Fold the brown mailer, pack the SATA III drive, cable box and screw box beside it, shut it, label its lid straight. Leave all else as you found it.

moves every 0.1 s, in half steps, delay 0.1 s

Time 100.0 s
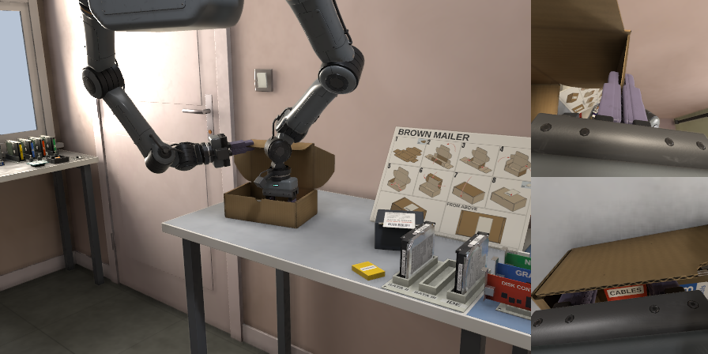C515 R507629609504600498413504549057e543517561 L485577645595486527490402483006e382525622

L500504497504500498500
R500506497499500499504 L498492496480498509500e471472536
R497502497 L493486496471498516500
R497498497 L490488496471500516500
L491492497482502510500
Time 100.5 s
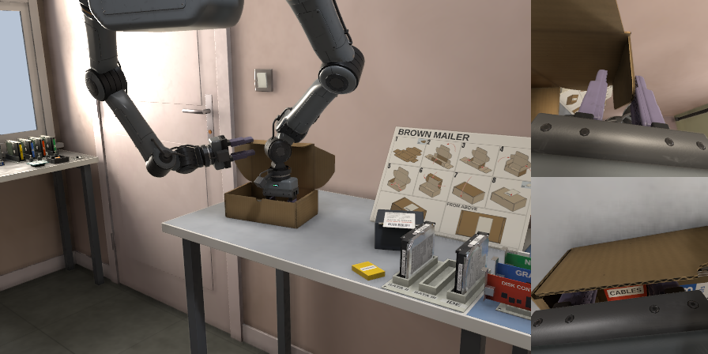C515 R506629608504600498413505549057e543517561 L485576644595492529495401491040e376519629

hold
hold
hold
hold
hold
R499456501 L484492496489500506500
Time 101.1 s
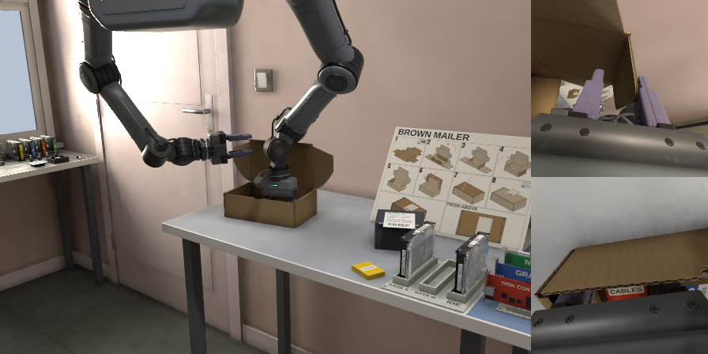C515 R506629608505600498413505549061e543517561 L484576644596497528498400496040e374518630

R497414503e540474499 L467482494478500512500
R499400504 L457478495475502515500
R503406494499498501500 L459478491475502515500
R519434460499494501500 L460478490473502513500
R537464430500488500497 L462480491473502513495
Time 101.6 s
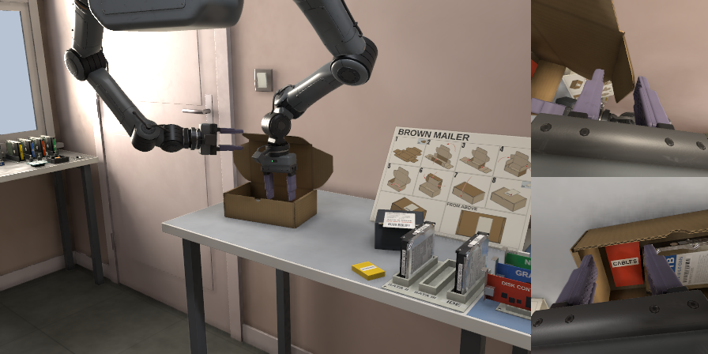C515 R506609608504600498413505548061e551511560 L476571642596512527508401514040e362507635

R545486416501480501500 L472492503472494509500
R548496413501476501500e563474425 L482506519470486505500
R550500410503474500500e560468422 L488512524470484502500
R548500413504474501500 L485510527470484502500
R545502413503474503500 L484510526472484503500
